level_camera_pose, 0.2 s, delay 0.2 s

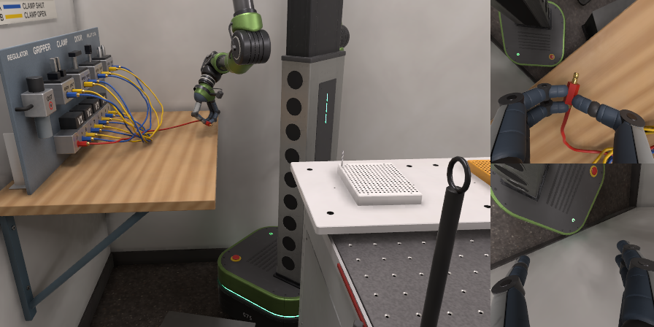R 285 723 1756, -39 92 11, -91 -40 12, 126, tips 0 -75 146, 12 74 147, -12 74 147. L -154 447 1524, 1 99 -15, -64 -11 -76, 3, tips 0 8 127, 12 -13 132, -12 -11 129. Base. Camera 1346, 0 37 93, 100 1 0
R571681689461592511409460512126t500500500i500500500m500500500 L462612631501599485436489424003t500500500i500500500m500500500 B500500500

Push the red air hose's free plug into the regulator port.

L459605639494599512474511404000t500489493i500514492m500508496
